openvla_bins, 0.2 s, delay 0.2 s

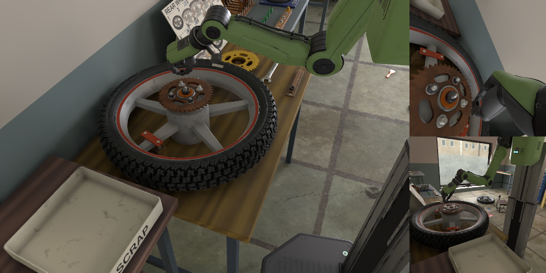R -68 -200 1025, 3 36 93, -100 3 2, 3, tips 15 34 124, 15 61 125, 6 45 62, -10 42 56. Base. Camera 777, -6 -71 -70

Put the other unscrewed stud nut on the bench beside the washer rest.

159 119 137 131 131 137 0 128 128 128 128 128 128 128 128 128 128 128 128 128 128 128
